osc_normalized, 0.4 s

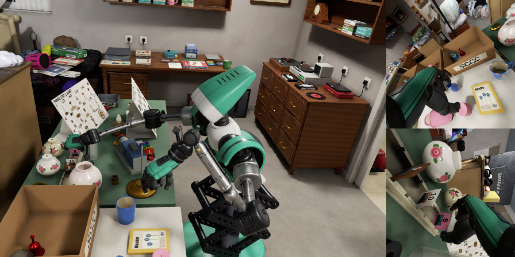R 763 -380 799, -2 -65 -76, 98 -17 12, 39, tips 15 10 124, 15 84 126, 6 44 74, -10 40 66, -21 40 59. L 479 325 1045, 0 -1 -100, -100 -1 0, 37, tips 15 -11 124, 15 -83 126, 6 -43 74, -10 -40 66, -21 -39 60. Base. Camera 669 1111 1701, -32 -83 -46, -94 32 8

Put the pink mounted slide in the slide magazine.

[-0.002, -0.002, -0.030, 0.000, 0.000, 0.000, 0.19, 0.000, 0.012, 0.000, 0.000, 0.000, 0.000, 0.000, 0.000, 0.000, 0.000, 0.000, 0.000, 0.000, 0.000, 0.000, 0.000, 0.000, 0.000, 0.000, 0.000, 0.000, 0.22, 0.000, 0.000, 0.000, 0.000, 0.000, 0.000, 0.000, 0.000, 0.000, 0.000, 0.000, 0.000, 0.000, 0.000, 0.000, 0.000, 0.000, 0.000]
